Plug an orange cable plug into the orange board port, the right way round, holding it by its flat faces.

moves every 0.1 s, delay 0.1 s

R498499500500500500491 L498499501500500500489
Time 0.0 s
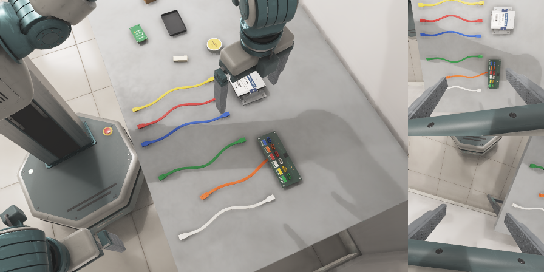C567 R438674255500600500585500552128e354610238 L519657343500600500585500552128e489595423

R501500503500499499500 L496503497500499500500
R505502506499497497491 L493510491500497500489
R509504510498495495500 L489520483500493500500
R513505513498493493492 L485530476500488500490
R515505514497491491500 L481538470500483500500
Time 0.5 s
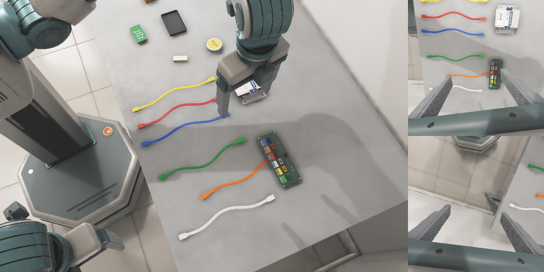C567 R440675257504600498583497556102e354610238 L516663338500600500582500558096e490594419

R516505515497490490491 L479544466500479500489
R515505514497489489500 L477548464499474500500
R514505514497489489491 L477550463499469500489
R514504514497489488500 L477550464499465499500
R514504514497489488491 L478550466499462500489
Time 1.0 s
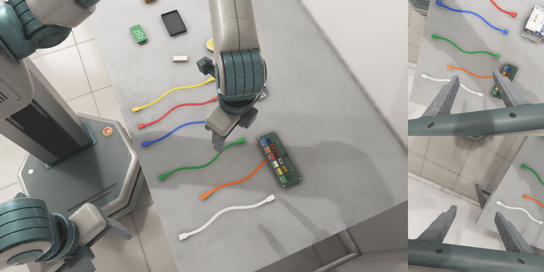C567 R447677263520598496572488568084e354612237 L508683324500600501554499584074e492590403

R514504513497489489500 L480549468499461500500
R514504513497489489491 L481547471499460500490
R514503514497489489500 L483545473499460500500
R514503514496488488492 L484543476499459499489e501505452
R515503515496488488500 L486542478498459499500e504512458
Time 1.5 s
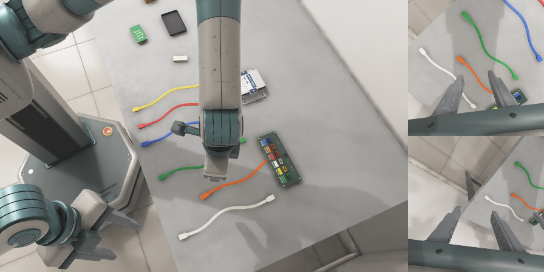C567 R454679268535593496558482579058e353616235 L501703312500600501500499600042e492588381

R515504516497489488491 L487542480499459499500e508521464
R516504516497489489500 L489542483499462500500e508523467
R515505516497490490491 L491541486499465500500e510528472
R513504515498492492500 L493536490499473500500e509526479
R511503513498494494500 L495530494499483500500
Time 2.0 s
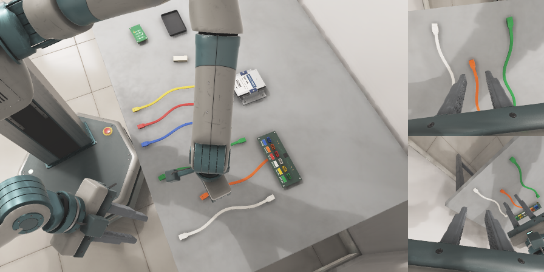C567 R460682275549587498542478588040e353620234 L498720304500600501450499587042e496597368

R507502509499496496500 L496521497
R504501506
hold
R499499501
hold
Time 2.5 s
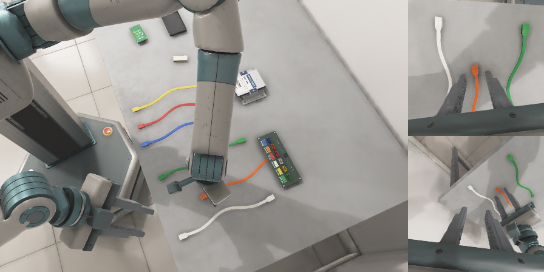C567 R463682277552585499538477589040e354622234 L497726304500600500444500583042e497600366

hold
hold
hold
R498498501 L498498501
R497498501 L498497501
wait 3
L498500500500500500485
L499506500
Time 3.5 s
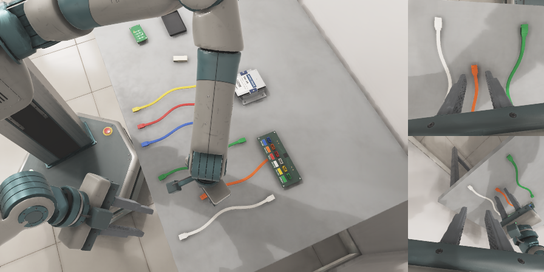C567 R462682277552585499538477589040e354622234 L497725304500600500444500583042e497600366

L499513499500501499500
L499515499
L499513500
L499508500
hold
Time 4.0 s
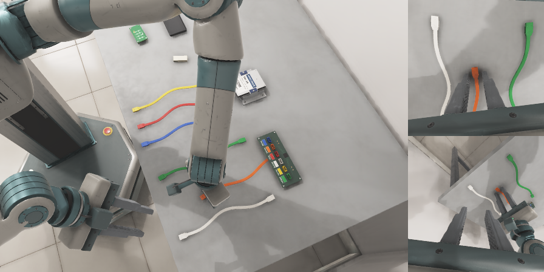C567 R462682277552585499538477589040e354622234 L497731303500600500445500584027e497602363

hold
L499499500500500500473
hold
hold
hold
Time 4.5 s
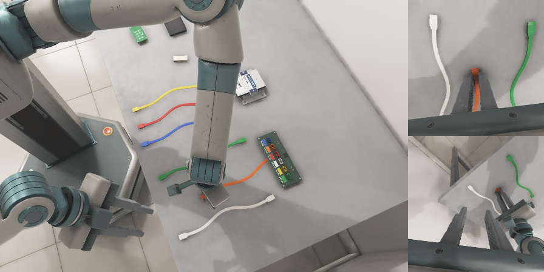C567 R462682277552585499538477589040e354622234 L497731303500600500445500584013e497603363

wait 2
R502506503499498497500 L500494502
R506513506498495495497 L502488503
R511519511496492492500 L505480505499502499500
R516520516495490489500 L508474507499503497500
R520518521493488486500 L511471510500505495500
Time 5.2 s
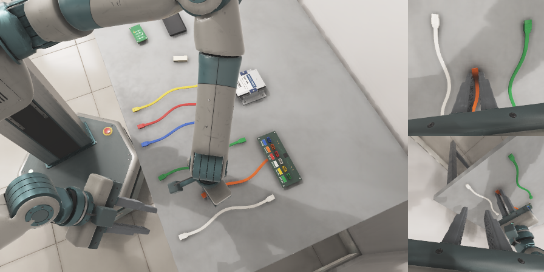C567 R466688280558581501530478593037e355627234 L499726305501600499446501584013e497600367

R522516524493487485496 L513468512500507493500
R524513525493486484500 L516468514500508493500
R525510526493485484500 L517468515500508493500
R526508527492485484500 L518469516500507493500
R527506528492485484497 L519470517500507493500
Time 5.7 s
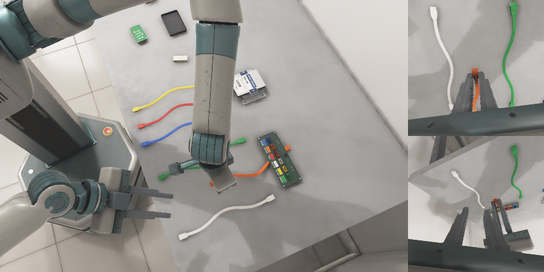C567 R476693290574567506506484598033e359638235 L505714310511599498456506589013e495592377

R527504529493486484500 L519471518500506493500
R528503529493486484500 L519472518500506494500
R528502530493486484500 L518474517500505495500
R529502529492485483500 L516478516500504496500
R530503530493485483500 L513483513
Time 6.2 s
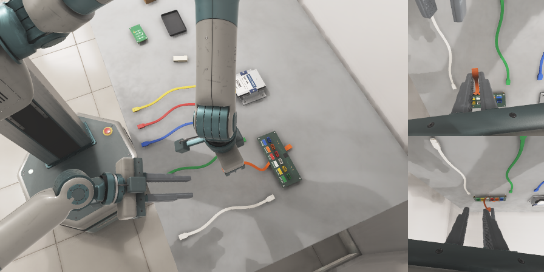C567 R489695302585550517483495598030e364651239 L513703317518598496464510593013e493588390

R531504530493486484500 L509487510
R532505528493487485500e517535521 L505492506
R531505526494489487500e516538523 L502495503
R527506520496492491500e514537523
R521507514e513526520
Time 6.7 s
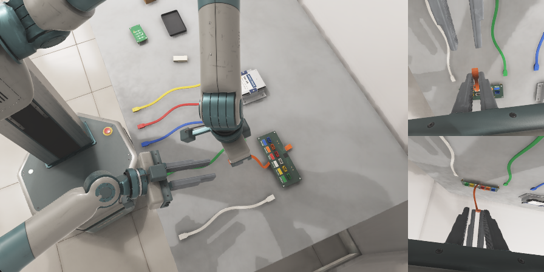C567 R502698313589536529466509594030e371665248 L516700320519598496465510593013e492588394

R513504508e508514513
Re505505507
hold
R499499500
hold
hold
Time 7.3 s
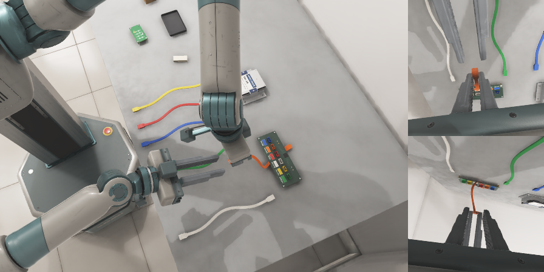C567 R505699315589534530465510593030e373668251 L516700320519598496465510593013e492588393

R503501502
R508504504
R512506505499500501500
R514506506499500501496
R512504506499500501500
R509503504
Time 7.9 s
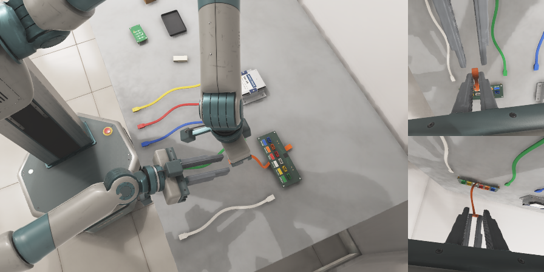C567 R510702317589535530465510593026e377667255 L516700320519598496465510593013e492588393

R505501503
hold
R500499500
R499499500500500500474
hold
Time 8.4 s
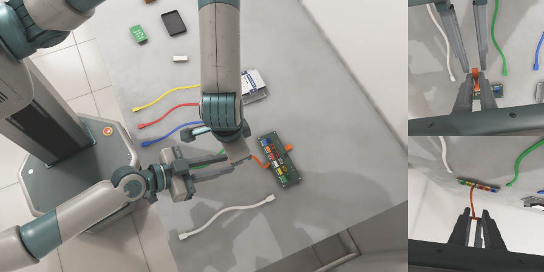C567 R512703318589535530465510593026e378667257 L516700320519598496465510593013e492588393

hold
hold
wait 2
L499498500500500499517
hold
hold
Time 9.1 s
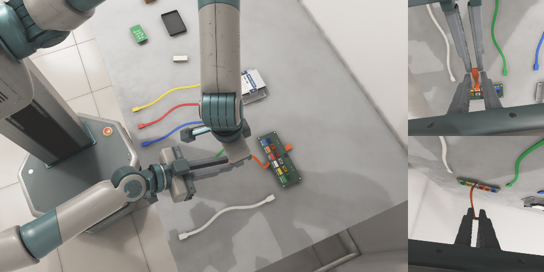C567 R512703318589536530465510593013e378667257 L516700320520598496465510593030e492588393

L498499501
Le504508502
Le509517508
Le513526513
Le515530514
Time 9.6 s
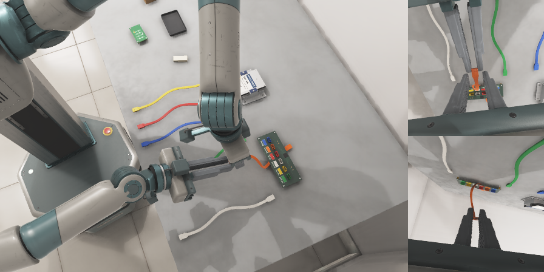C567 R512703318589536530465510593013e378667256 L516700320520598497465510593030e494591396

Le514532514
L499499500498501501500e514535519
L500498500493502503500e512540532
L500498501486504505500
L501499502478506508500
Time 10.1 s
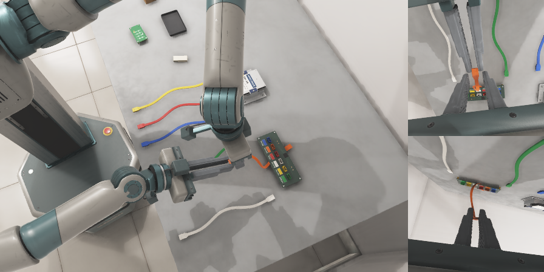C567 R512703318589536530465510593013e378667257 L517700320517598490466515593030e499606407

L501499501472509509500
L501499501470511510500
L500499499470512510500
L499499498469514510500
L498499498468517510500
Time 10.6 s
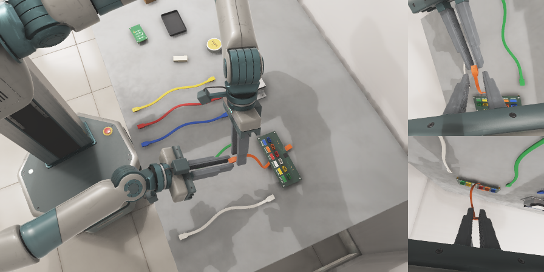C567 R512703318589536530465510593013e378667256 L517700320499587450476548584030e495644435

L499499499467520509500
L498499499466522508500e476585507
L498499499467524507500
L497499498467526505500
L496498497468528503500
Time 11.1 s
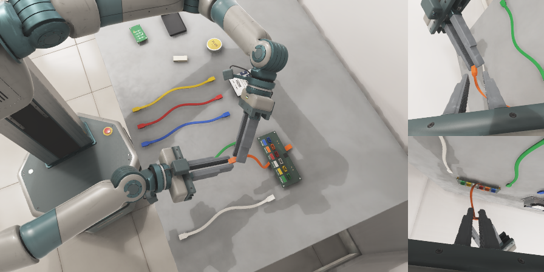C567 R512703318589536530465510593013e378667256 L517700319469554422491580559030e486679438

L495498496468529501500
L494498496469530499500
L493498496471531497494
L493497496473530495500
L493497497476527494488
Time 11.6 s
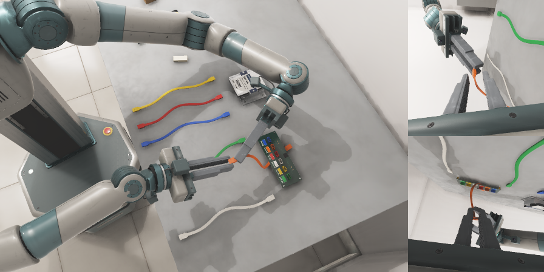C567 R512703318589536530465510593013e378667256 L516700318435521426509598519030e489695415

L494497498481523494500
R498498501 L495497499486518494470
L496497500492511495500
L496499500496506497500
hold
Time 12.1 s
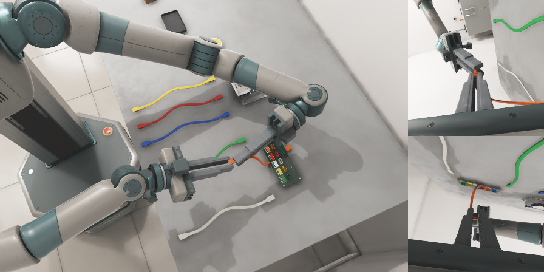C567 R512703317589536529466510593013e378668256 L515699317421512440518598496005e493695398

hold
hold
hold
hold
R499498502500499500515
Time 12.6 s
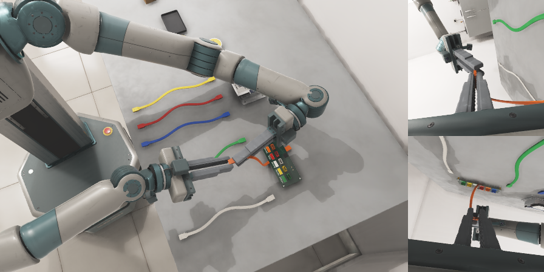C567 R512703317589536529466510593013e378667256 L515699317420512441518598495005e493695398

hold
hold
R497499500
R495498499
R492497498 L504499505502499498500e506489502
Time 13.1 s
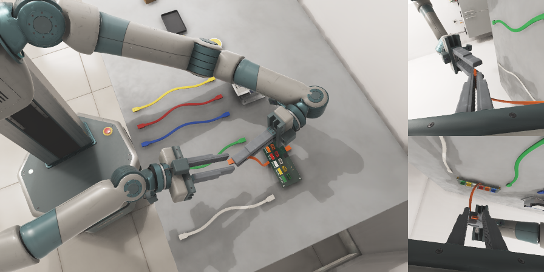C567 R512702318589536530465510593028e378667256 L515699317420512441518598496005e493695397

R490496498 L512500510503499495500e510479504
R487496498 L521501516505499490500e514470505
R486495499 L526503519506499485500e516464506
R485494500500499499500 L529503520508498481500e516462509
R485493501 L528504520510498479500e514460514
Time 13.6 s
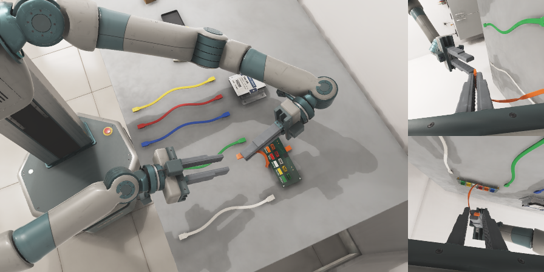C567 R507701317589536530465510593028e375667253 L523701323424527442532595502005e498684401

R485493504500498499500 L526504519510498478500e511464516
R486493506500498499500 L523504518510498477500
R488492508499498499500 L521504515510498477500
R490492509499498499500 L519504514510498477500
R492491511500498498500 L517504512510498477500
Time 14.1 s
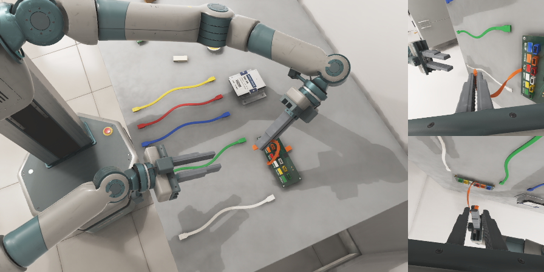C567 R502699319588535532463512592028e372668250 L533703330439558446559579517005e501671409

R494492513500498498500 L515505512510498477500
R495492514 L513505510511498478500
R497492514500498499500 L512505509510498478500
R497493515 L512505508510498478500
R498493514 L511507508510498477500
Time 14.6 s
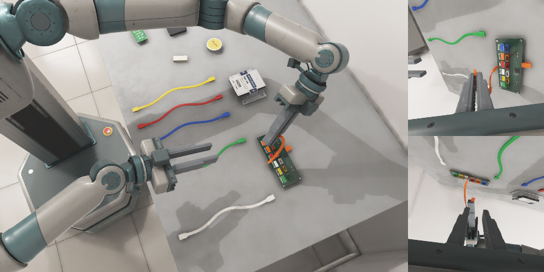C567 R501696324588533534460512591028e373668251 L539706334462581456580553529005e500663419

R499493514500499499500 L510507507510498477500
R500494512 L509508507510499478500
R500495510 L509509506510499478500
R500496508 L508511505509499478500
L507512504509498479500
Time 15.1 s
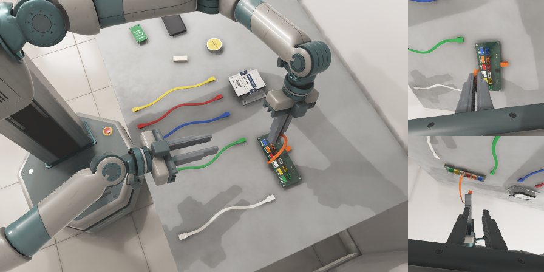C567 R501694329588532535460512591028e375668253 L544710336492595469591520536005e499657425

L506514503508498481500
L505516502506499486500
L504518501
L503515500502500496500
hold
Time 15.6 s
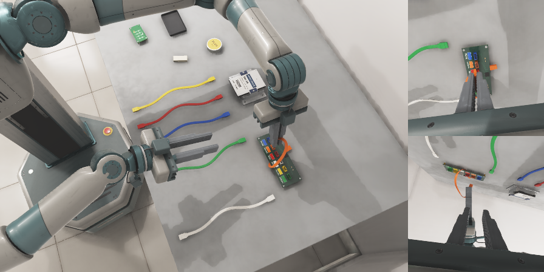C567 R501694329588532535460512591028e375668253 L547717337510597477592500539005e498656427

L499503500500500499500
hold
hold
hold
L499499501
L500501501
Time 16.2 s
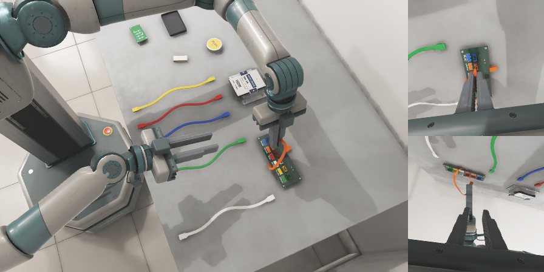C567 R501694329588532535460512591028e375668253 L547718337510597477592499538005e498656427

L501503502499499500500
R498499501 L501505501
L500505501
L499505500500500500500
L499505501
